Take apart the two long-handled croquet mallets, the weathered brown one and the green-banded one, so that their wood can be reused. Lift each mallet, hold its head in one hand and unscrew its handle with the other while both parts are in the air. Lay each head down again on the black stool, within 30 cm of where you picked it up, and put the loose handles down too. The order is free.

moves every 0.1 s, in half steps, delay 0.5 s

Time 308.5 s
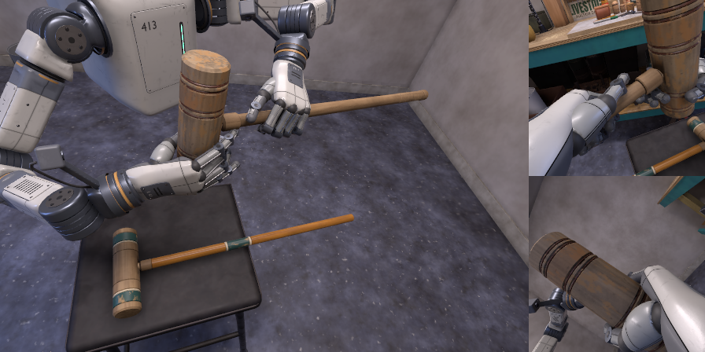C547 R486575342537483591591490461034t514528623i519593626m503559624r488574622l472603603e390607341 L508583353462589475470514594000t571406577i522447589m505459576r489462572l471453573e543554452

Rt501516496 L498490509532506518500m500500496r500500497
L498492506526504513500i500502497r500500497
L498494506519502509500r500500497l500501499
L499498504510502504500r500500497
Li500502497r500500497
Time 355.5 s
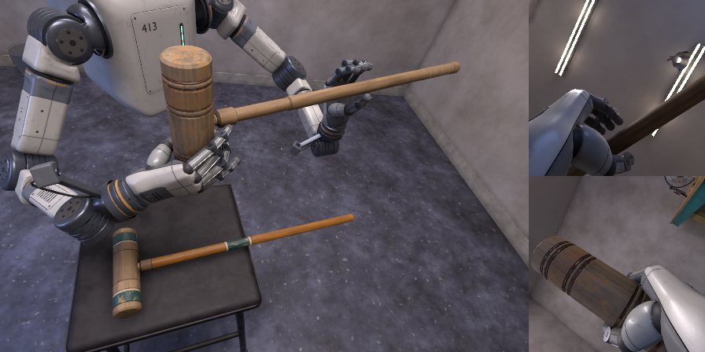C547 R485572340538468587586478454035t516527623i520594627m504559625r488574622l472603603e395616348 L555565376528425440541566437040t515481625i521426626m504425625r487425622l472423609e531601448

L499502499497498503500
L499502499i500507500m500505500r500506500l500505500
L500500500499500501500t500495500i500507500m500505500r500506500l500505500
Lt500495500i500507500m500505500r500506500l500505500
L500500500t500495500i500507500m500505500r500506500l500505500
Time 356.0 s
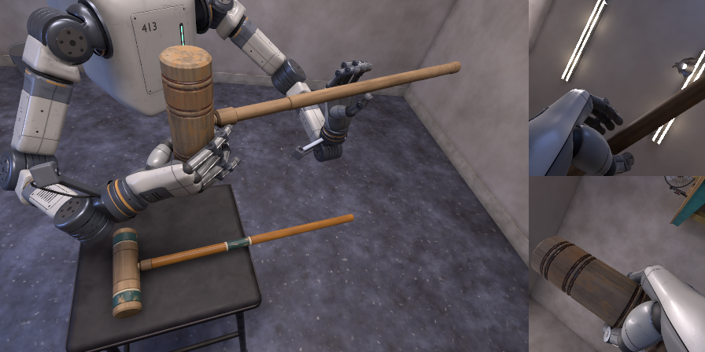C547 R485572340538468587586478454035t516527623i520594627m504559625r488574622l472603603e395616348 L556565376526422443542563434040t515481625i521426626m504425625r487426622l472424609e531601445

R500498500501500499500 Lt500501500i500502500m500505500r500506499l500505500
Lm500505500r500502499l500505500
Lt500500499i499501499m500506500l500505500
R499498501 Lm500506499l500505500
Lt500497499i500502499m500501499l500506500
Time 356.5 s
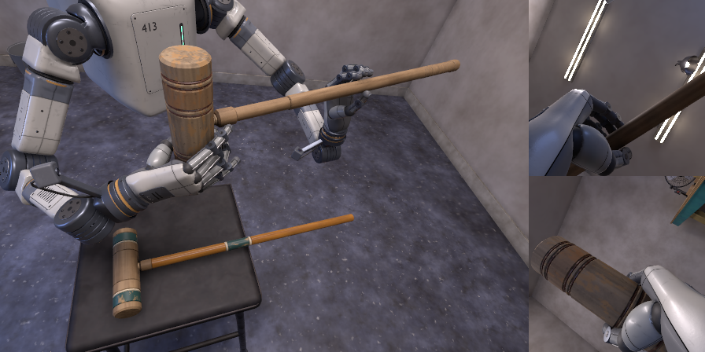C547 R485572340538468587586478454035t516527623i520594627m504559625r488574622l472603603e395616348 L556565376528422444542562434023t515474625i522436626m504434626r487436622l472432609e530602444

Lt500492499i500504499m500500499
Lt501487498i500506499m500501499l500501500
Lt501485497i500506498m500502499r500501500l501501500
Lt501489498i500504499
Lt500497500i500501500m500501500r500501500l500501500
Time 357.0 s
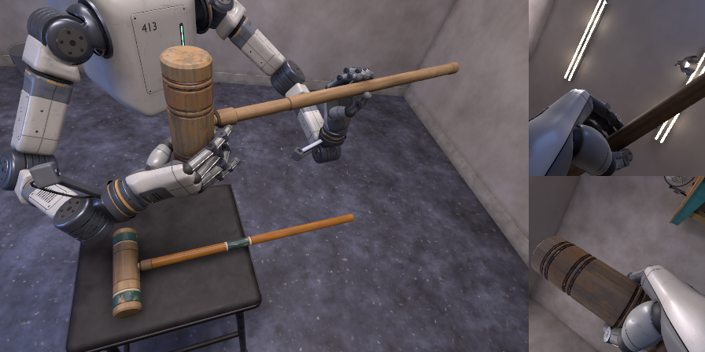C547 R484572340538468587586478454035t516527623i520594627m504559625r488574622l472603603e395616348 L556565376528422444542562434021t515476625i521438626m504441626r487438621l472440609e530602444

Lt500502500i500499500m500499500r500499500l499500500
Lt500504500i500497500m500496500r500496500l500498500
Lt500506500i500495500m500494500r500494500
Lt500507499i500490500m500490500r500491500l500486499
Lt500501500l499488499
Lt500498500l500490499
Rt497517496i502493501m501490496
Lt500498500
hold
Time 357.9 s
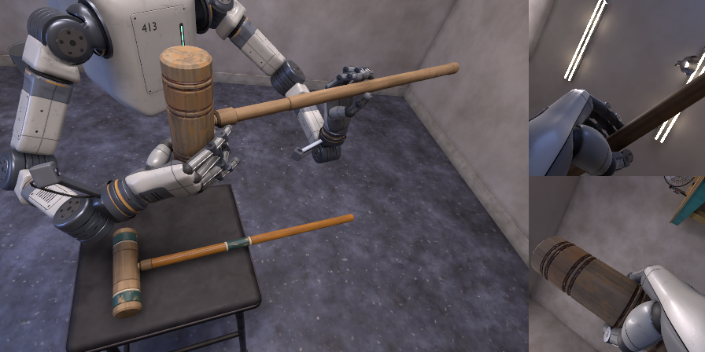C547 R484572340538468587586478454035t516527623i520594627m504559625r488574622l472603603e395616348 L556565376528422444542562434026t515478625i521437625m504437625r487435621l472439610e530602444

L499504501
L499508504
hold
L499504501
hold
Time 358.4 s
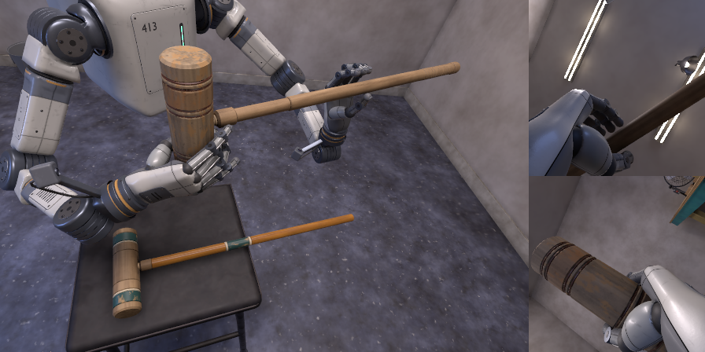C547 R484572340538468587586478454035t515527623i520594627m504559625r488574622l472603603e395616348 L556565376528422444542562434034t515479625i521429625m504429625r487429621l472426609e530602444

L500500500
hold
hold
hold
Lt500494500i500505500m500505500r500505500l500506500
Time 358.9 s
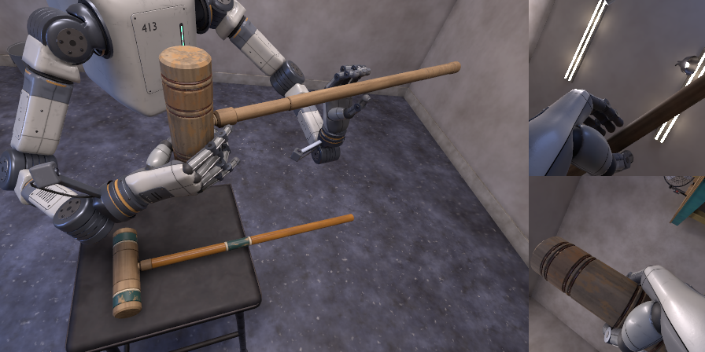C547 R484572340538468587586478454035t515527623i520594627m504559625r488574622l472603603e395616348 L555566376528422444542562434034t515478625i521429625m504429625r487429621l472426609e530602445

hold
Lt500494500i500505500m500505500r500505500
Lt500494500i500505500m500505500r500505500l500505500
Lt500499500i500503500m500505500r500505500l500505500
Lt500496499m500500499r500505500l500505500
Lt501490497i499503499m500500499r500501500
Lt501485496i499504498m500500499r501501500
Li500505498m500502499r501502499
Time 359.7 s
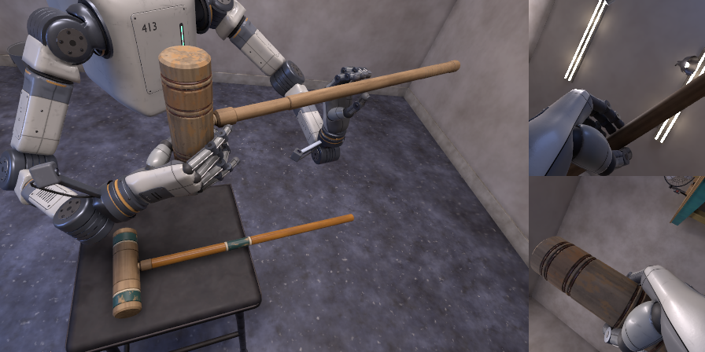C547 R484572340538468587586478454035t515527623i520594627m504559625r488574622l472603603e395616348 L555566376528422444542562434025t515474625i521433626m504433625r487433621l473432609e530602445

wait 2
L499500501504500504500t502480494i499510497m500505499r500504499
L499500501512500508500t503470489i499515495m500507498r500505498
L499500504520500510500t503469488i499516495m500508498
L499498504528500514500t503469488m500508497l500501500
L498496506531500517500
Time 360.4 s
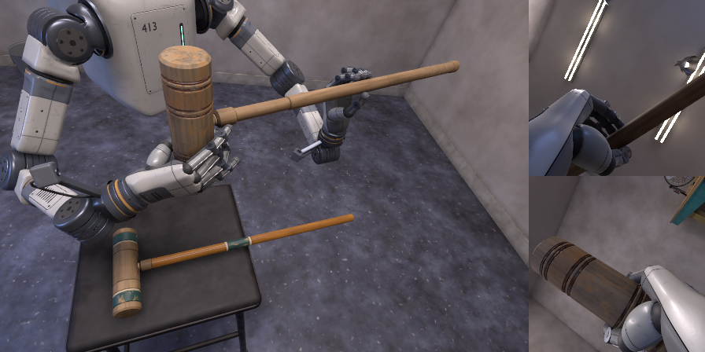C547 R484572340538468587586478454035t515527623i520594627m504559625r488574622l472603603e395616348 L556566376528422444542562434022t515472624i521435625m504435625r488435622l473437609e530602445

L498496506532500518500
L499496504534500519500
L499494504534500519500
L499492504534498519500
L499494504534498519500
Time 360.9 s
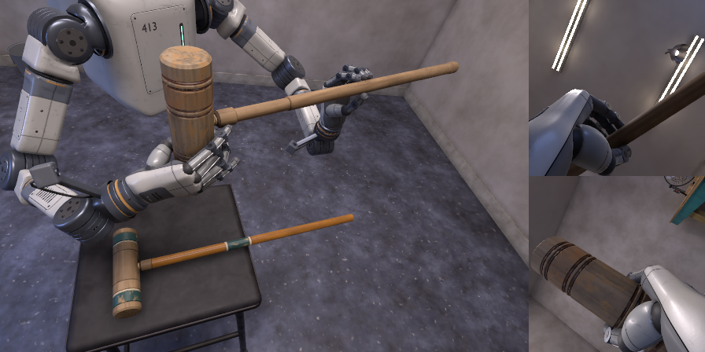C547 R484572340538468587586478454035t515527623i520594627m504559625r488574622l472603603e395616348 L556567376534433434537574444021t515471624i521435625m504435625r487436622l473438609e531601455

L499494504534500519500e503454554
L500492503534500519500
L500492503534500519500
L500492503534500519500
L501492501534498516500
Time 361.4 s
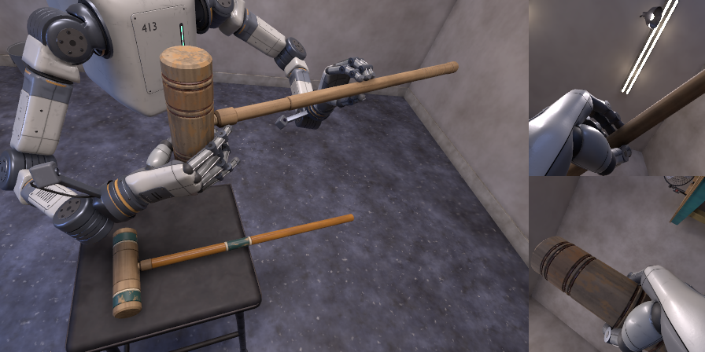C547 R484572340538468587586479454034t515527623i519593627m504559625r488574622l472603603e395616348 L556566376544463418523593471021t516471624i521435625m504435625r487436621l473438609e532595473

L501492501534498516500
L501492501534498519500
L501492501534498519500
L501492499534498519500
L501494499534498519500t501470488
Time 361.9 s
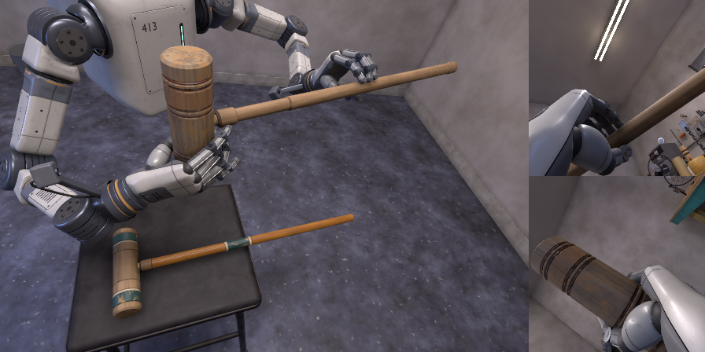C547 R485572340538468587586479454034t515527623i519593627m504559625r488574622l472603603e395616348 L556566377548499412505600502021t516471624i521435625m504435625r487436621l473438609e532583486

L501496499532500518500e504460501
L501496499532500518500
Re504504504 L503494497532498518500e508458491
L503496497532498518500
L503494497532498518500
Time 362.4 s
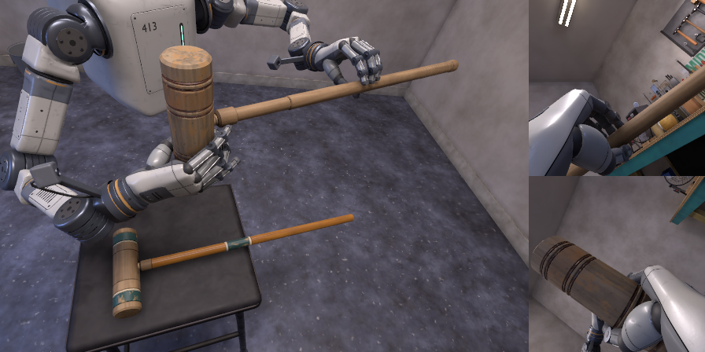C547 R485572340538468587586479454034t515527623i519592627m504559625r488574622l472603603e395616348 L556565377546534418489594533021t516471624i521435625m504435625r487436621l473438609e532573492

L503496497535498518500
L503496497535498518500
L503496497537498519500
L503496497537500519500
L503494497534500519500t500470488
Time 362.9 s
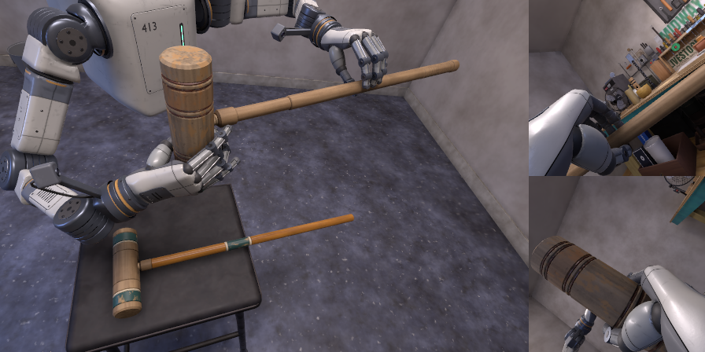C547 R485572340538468587586478454034t515527623i519592627m504559625r488574622l472603603e395616348 L556565376539564433474577558021t516471624i521435625m504435625r487436621l473438609e533563490

L503496497532498518500
L504496496535498518500
L502496494535498518500
L504498496534498516500
L504500496535498518500
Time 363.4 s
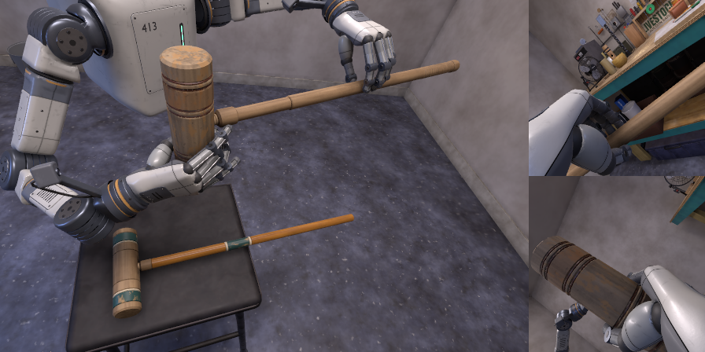C547 R485572340538468587586478454034t515527623i519592627m504559625r488574622l472603603e395616348 L556565376526587459462549579021t516471624i521435625m504435625r487436621l473438609e538554481

L505500494535498518500e496464438
L505500494535498518500
Ri504494501 L504500496534498516500
L505502497534498516500
L507500495534498516500e479472425
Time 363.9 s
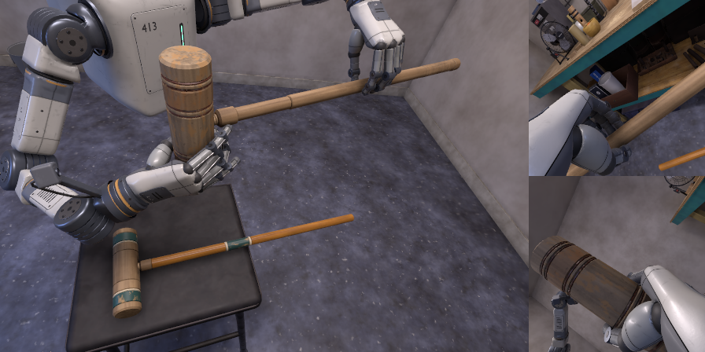C547 R485572340538467587586478454034t515527623i519592627m504559625r488574622l472603603e395616348 L557564376510599488455515588021t516471624i521435625m504435625r487436621l473438609e540546466

L505500494534498516500
L505500497532498515500
L505502497526498513500
L504502498517498507500
L503500500509498502500
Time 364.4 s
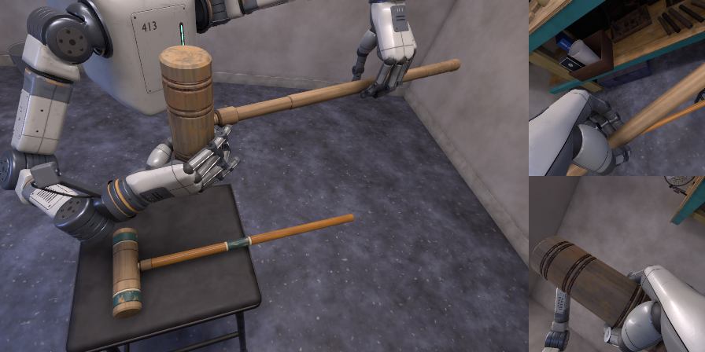C547 R485572340538468587586478454034t515527623i519592627m504559625r488574622l472603603e395616348 L557565376492598520455478587021t516471624i521435625m504435625r487436622l473438609e538539447

Lt500470488r501506498
hold
hold
L501500501496500496500t499480494i500511497m501505499r500504499
L500500503490500494500t500495499i500503500m500501500r500501500
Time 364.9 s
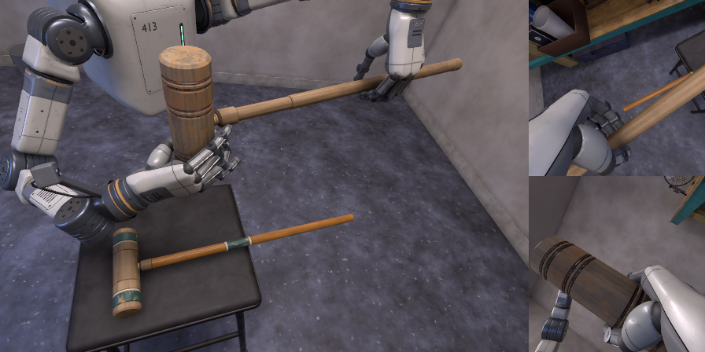C547 R485572340538467587586478454034t515527623i520593627m504559625r488574622l472603603e395616348 L557564375479588544459452578021t515471624i521435625m504435625r487435622l473438609e531535428

L497498503480500490500t500502500i500498500m500499500r500498500l500498500
L495498503472500486500t500503500i500496500m499497500r500496500l500496500
L495498506468500482500t500507500i500493500m500493500r500495500l500491500
L495498506465500482500t500509500i500491500m500490500r500492500l500489500
L495498506465500482500t500507500i500495500m500494500l500489500e515514580
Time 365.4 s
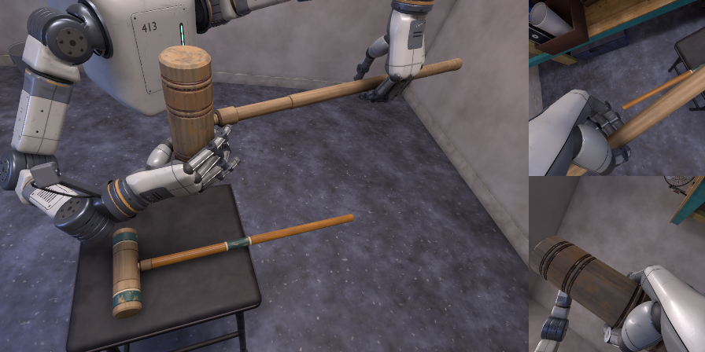C547 R485572340538467587586478454034t515527623i520593627m504559625r488574622l472603603e395616348 L557564375480587544459452577021t515471624i521435625m504435625r487435622l473438609e531535428

L496498507466500484500t500503500m500498500
L496498507466502484500
L496500507465502482500
L495502506466502481500t500499500
L496502507468502482500
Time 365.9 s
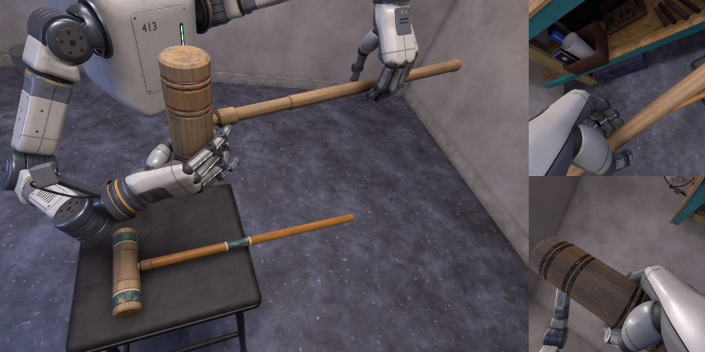C547 R484572340538468587586478454035t515527623i520593627m504559625r488574622l472603603e395616348 L557564375493598521455478587035t515478625i521428626m504428625r487429622l473430609e538538447

L498502506466500484500
L498502506465500482500
L498502506465502482500
L498504506465502482500
L498504506468502482500
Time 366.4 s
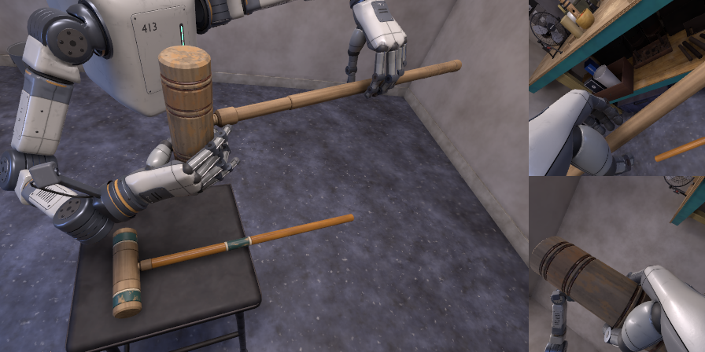C547 R484572340538468587586478454035t515527623i520593627m504559625r488574622l472603603e395616348 L556564376510599489455514588040t515481625i521426626m504426625r487425622l473423609e540544466

L498504506468500482500
L498504506465500482500
L498506506465502482500
L499506504468502482500
L500504503468500482500
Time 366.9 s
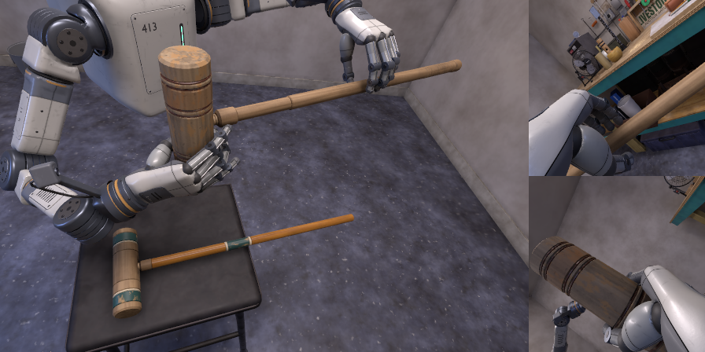C547 R484572340538468587586478454035t515527623i520593627m504559625r488574622l472603603e395616348 L556564376526587458462549578040t515481625i521426626m504426625r487425622l473423609e537554481

L500504503468500482500
L497504503468502482500e491536508
L500504503468500482500
L500506503466500484500
L500506503465500482500
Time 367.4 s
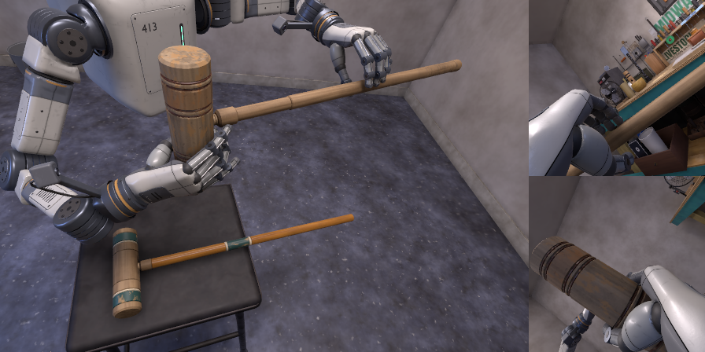C547 R484572340538468587586478454035t515527623i520593627m504559625r488574622l472603603e395616348 L556565377538564434473576559040t515481625i521426626m504426625r487425622l473423609e533562490

L500506503466502481500
L499506501465502479500
L499506501466502481500
L499506499466502481500
L499506499466500481500
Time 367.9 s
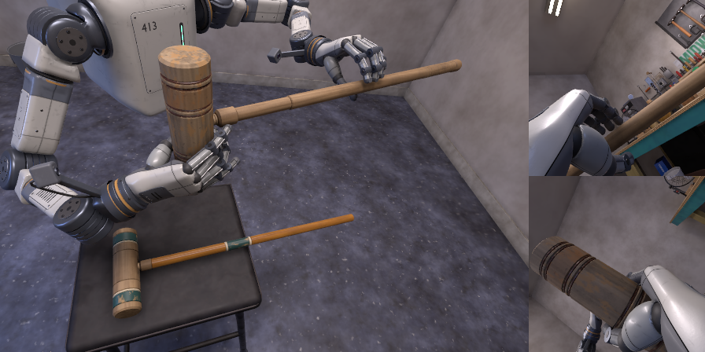C547 R484572340538468587586478454035t515527623i520593627m504559625r488574622l472603603e395616348 L556565377546535419488593534040t515481625i521426626m504426625r487425622l473423609e532571492

L500506500465500482500
L500506500465502482500
L501506499466502481500
L500506497466500481500
L500506497466500481500
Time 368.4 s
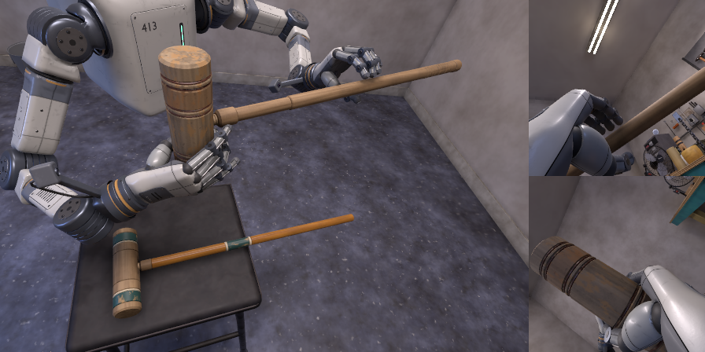C547 R484572340538468587586478454035t515527623i520593627m504559625r488574622l472603603e395616348 L556566377548500412505600503040t515481625i521426626m504426625r487425622l473423609e533582486

L501506496466500481500
L503504497466500481500
L503504497466500484500
L503504497468502482500
L503504497469502483500
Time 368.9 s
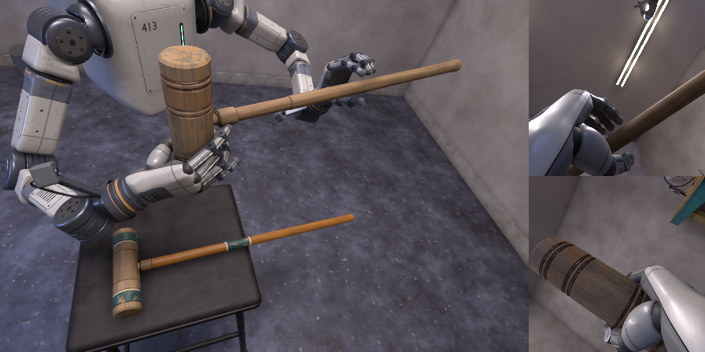C547 R484572340538468587586478454035t515527623i520593627m504559625r488574622l472603603e395616348 L556566377544464418522593471040t515481625i521426626m504426625r487425622l473423609e533593474

L503502497477500487500
L501502499484500491500
Rt499517496i503495501 L501500499491500495500
hold
hold
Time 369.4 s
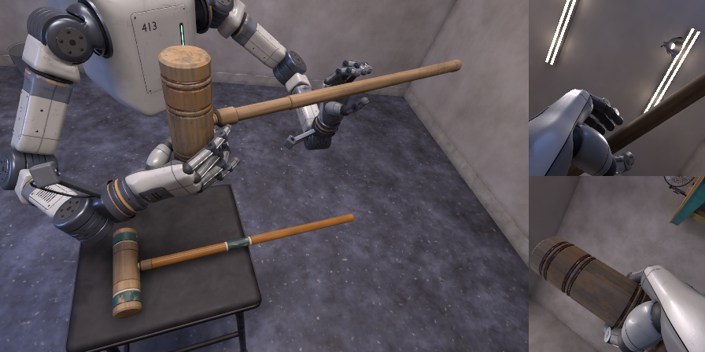C547 R484572340538468587586478454035t515527623i520593627m504559625r488574622l472603603e395616348 L556567377533433434537574443040t515481625i521426626m504426625r487425622l473423609e532600455

Lt500497500i500503500m500502500r500503500l500503500
Lt500494500i500505500m500505500r500505500l500505500
Li500505500m500505500r500505500l500505500
Lt500495500i500505500m500505500r500506500l500505500
Lt500495500i500505500m500505500r500506500l500505500
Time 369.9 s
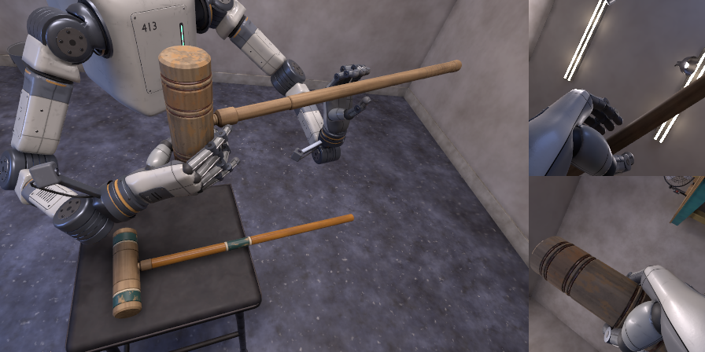C547 R484572340538468587586478454035t515527623i521594627m504559625r488574622l472603603e395616348 L556567377527422443542563434040t515481625i521426626m504426625r487425622l473423609e530601445

Lt500495500i500505500m500505500r500506500l500505500
Lt500500499m500505500r500506500l500505500
Lt500496499m500501500l500505500
Lt500491498i499503499m500500499r500502499
Lt501485497i499504499m500500499r500502499
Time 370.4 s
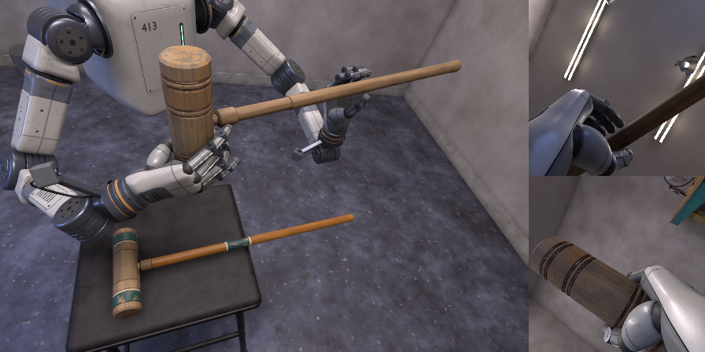C547 R484572340538468587586478454035t515527623i521594627m504559625r488574622l472603603e395616348 L556567377528422443541563434028t515475625i521431626m504431625r487431622l473429609e530601445

Lm500502499
Lt501486496i500506498m500504499r501502499l500501500
Lt501487497i500507498
hold
Lr500502499
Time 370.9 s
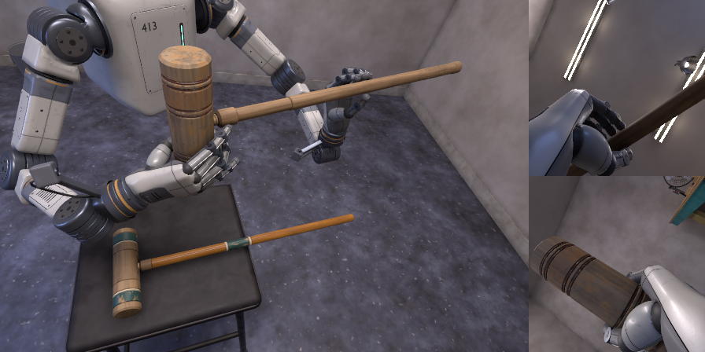C547 R484572340539468586586478454035t515527623i521594627m504559625r488574622l472603603e395616348 L556567377528422443541563434024t515474625i521435626m504434625r487436622l473437609e530601445

Lt501486496
L499498501502500504500t502477493i500512497m501506498r500503499
L499498501506498508500t503468488i499517495m501508497r500504499
L499498504515498510500
L499496504524498516500t503468487i499517494m500510497l499501500
L499496504528500520500i500518494r501505499
L499496504531500519500
L499496504534500519500i499517494l500501500
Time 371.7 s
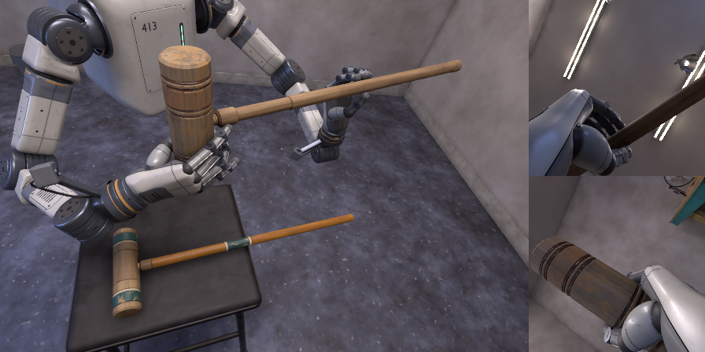C547 R484572340538468586586478454035t515527623i521594627m504559625r488574622l472603603e395616348 L556567377529424443540564435022t515472624i521435626m504435625r487435622l473438609e530601446

L498494506534500519500
L499494504534500519500
L500492503534500519500
L499492504534500519500
L499492504534500519500
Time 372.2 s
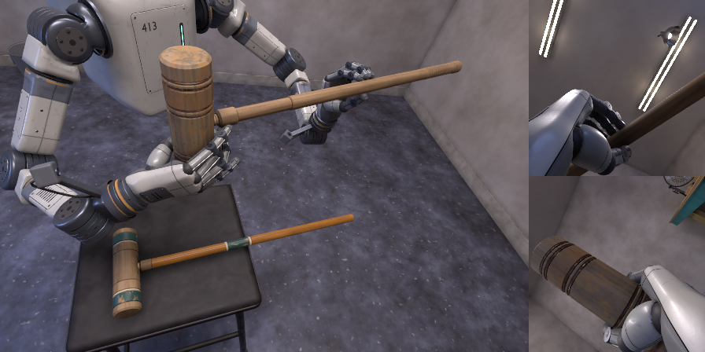C547 R485572340538468586586479454035t516527623i520593627m504559625r488574622l472603603e395616348 L556566377540445427530583453021t515472625i522435626m504435625r488436622l472439609e532600461

L500494503534500519500
L501492501532500518500
L501492501532500518500
L501492501534500519500
L500492500534500519500
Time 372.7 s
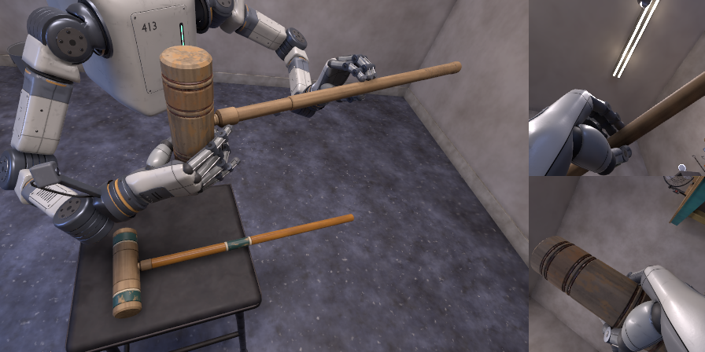C547 R485572340538468586586479454035t516527623i520594627m504559625r488574622l472603603e395616348 L556566377548479415513598483021t515472625i521435625m504435626r488436622l472439609e533591478

L500492500534500519500
L501494499532500521500
L501494499532500521500
L501496499534500519500e504454504
L501496499534500519500
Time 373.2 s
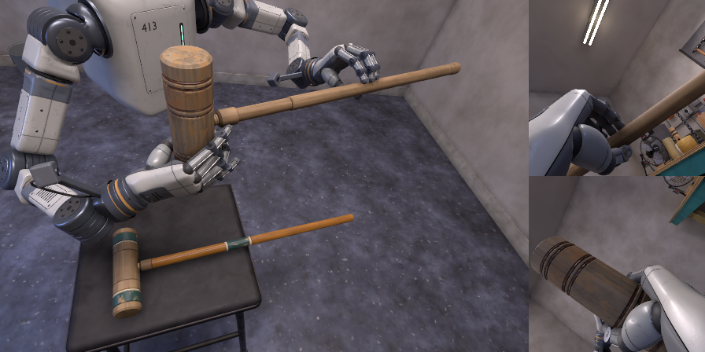C547 R485572340539468586586479454035t516527623i520594627m504559625r488574622l472603603e395616348 L556565377549515414496599515021t516472625i521435625m504435626r488436622l472439609e532580489

L504494498534500519500
L504494498534500519500
R500498500500500494500e507504504 L506496500534498519500e510464482
R500498500 L504496498534498519500
L506494500535500518500
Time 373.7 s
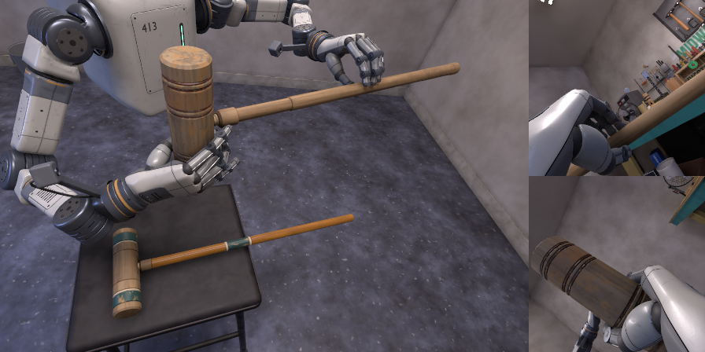C547 R484572340539468586586479454035t516527623i521594627m504559625r488574622l472603603e395616348 L556565377543548424480588543021t516472625i521435625m504435625r488436622l472439609e532569492

L506496500537500519500
L507496498535498521500
L505496497534498519500
L507496498534498519500
L508498497534498519500
